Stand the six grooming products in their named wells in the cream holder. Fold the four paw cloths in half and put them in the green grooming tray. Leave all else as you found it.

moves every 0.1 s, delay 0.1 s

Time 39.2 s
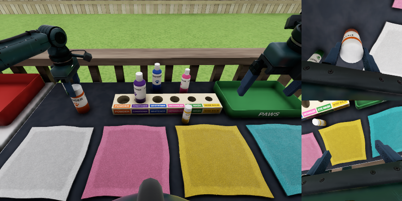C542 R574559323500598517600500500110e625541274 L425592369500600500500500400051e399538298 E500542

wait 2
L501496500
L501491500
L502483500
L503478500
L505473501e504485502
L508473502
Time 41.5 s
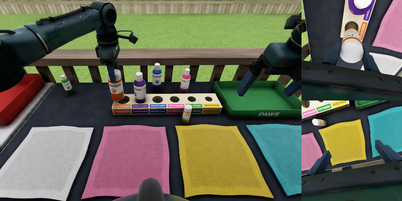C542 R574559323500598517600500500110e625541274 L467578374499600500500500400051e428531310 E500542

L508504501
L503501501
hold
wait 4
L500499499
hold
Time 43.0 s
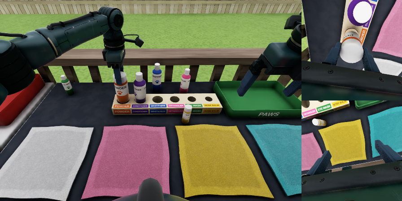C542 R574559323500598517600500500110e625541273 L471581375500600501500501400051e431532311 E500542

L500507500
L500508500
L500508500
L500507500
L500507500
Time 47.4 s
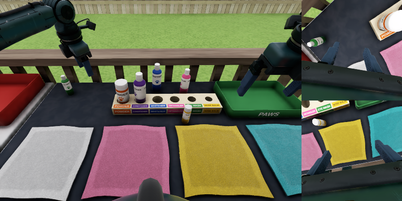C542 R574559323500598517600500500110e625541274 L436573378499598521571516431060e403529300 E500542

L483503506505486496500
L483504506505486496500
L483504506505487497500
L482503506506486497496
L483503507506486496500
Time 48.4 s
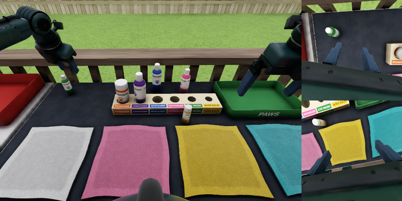C542 R574559323500598517600500500110e625541274 L417576385496592539597513480050e393534293 E500542

L483503506506486497500
L482503506506486497496
L482503506505487496500
L482503506505487496500
L484503506505487497500
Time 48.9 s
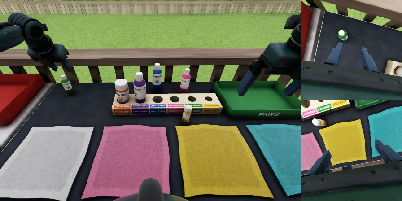C542 R574559323500598517600500500110e625541274 L407578388491588547600506507046e390535291 E500542

L485504506505489497500
L488507506503492498500
L491510506502494499500
L495513508
L497514508501499500500
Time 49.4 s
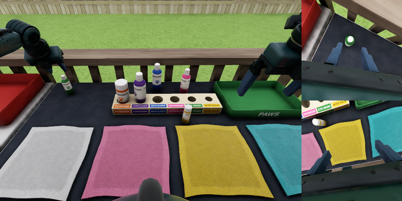C542 R574559323500598517600500500110e625541274 L400581392486585551597501526046e390537291 E500542

L498513507
L498511506
L499508504
L499506503
L500503502
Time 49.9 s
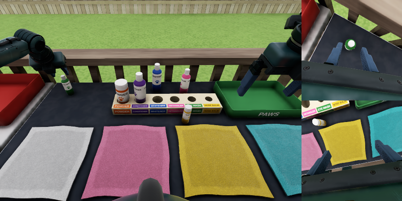C542 R574559323500598517600500500110e625541274 L399587395486585551596500527046e392540293 E500542

hold
hold
hold
L499503502
L498507504
L498510505
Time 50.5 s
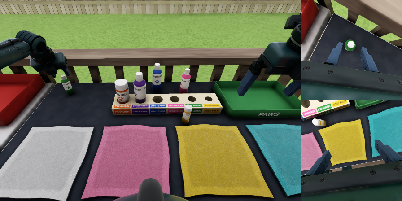C542 R574559323500598517600500500110e625541274 L398589396486585551596500526046e393541294 E500542

L498510505
L499509505500499499500
L499507504
L499504502500500500500
hold
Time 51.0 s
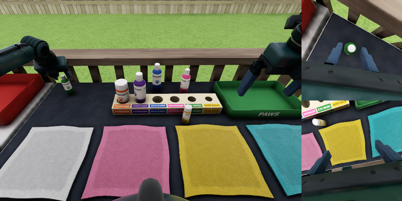C542 R574559323500598517600500500110e625541274 L397593399486585551596500527046e396543296 E500542

hold
L500500500500500500496
hold
L500500500500500500496
L500500500500500500496
hold
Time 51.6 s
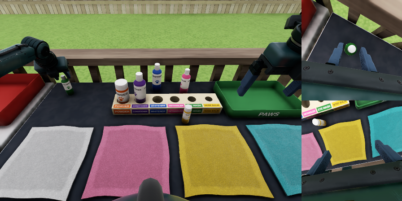C542 R574559323500598517600500500110e625541274 L397594399486585551596500527041e396543296 E500542

L500500500500500500496
hold
L500500500500500500496
hold
L500500500500500500496
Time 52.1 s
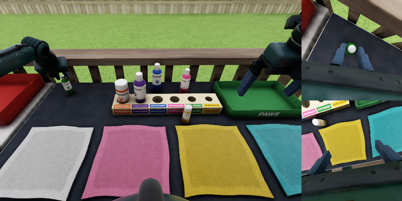C542 R574559323500598517600500500110e625541274 L397594399486585551596500527030e396543296 E500542

hold
L500500500500500500496
hold
L500500500500500500496
hold
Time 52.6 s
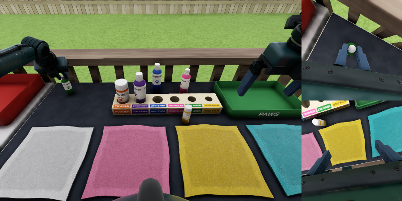C542 R574559323500598517600500500110e625541274 L397594399486585551596500527022e396543296 E500542

L500500500500500500496
hold
L500500500500500500496
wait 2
L501497499
L501494499
L501490498e497492498
L502487497
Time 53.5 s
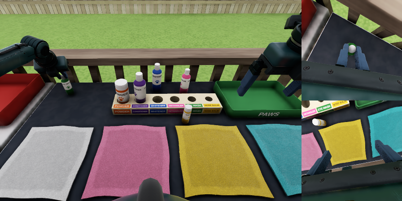C542 R574559323500598517600500500110e625541274 L397593398486585551596500527018e396543296 E500542

L503483496
L504481494
L507482492500501500500
L513484489500502500500
L520487484500504500500
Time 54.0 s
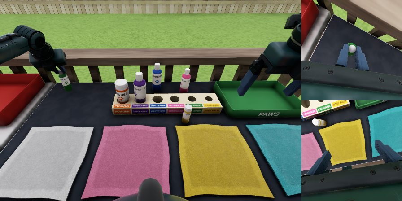C542 R574559323500598517600500500110e625541274 L400584396486585551596500526018e393538294 E500542

L526490480500505500500
L528492478500505500500
L530492478500505500500
L531492477499505500500e493494492
L531492476499505500500e495492494
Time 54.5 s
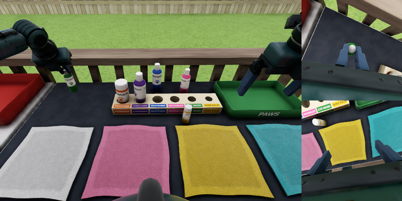C542 R574559323500598517600500500110e625541274 L414578385490585552598500518018e387536288 E500542

L531493476500505500500
L531493477500506500500
L531492477500506500500
L531492477500505500500
L531492477499505500500
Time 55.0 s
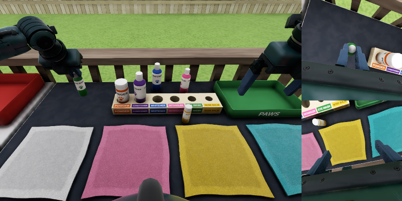C542 R574558323500598517600500500110e625541274 L431574372495585553600500508018e385533285 E500542

L532492477499506499500
L532493479500506499500
L533493481500506500500e507493507
L536494487500506500500e512492512
L538496492500506500500e515494515
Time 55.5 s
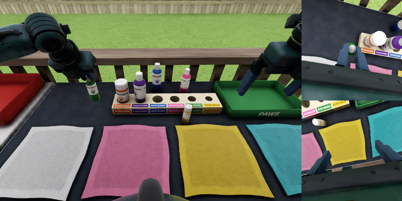C542 R574558323500598517600500500110e625541274 L448570360501585553600500498018e387531287 E500542

L538497496500507500500
L539497497500508500500
L540497498500507500500
L540497498500507500500
L540496497500507500500
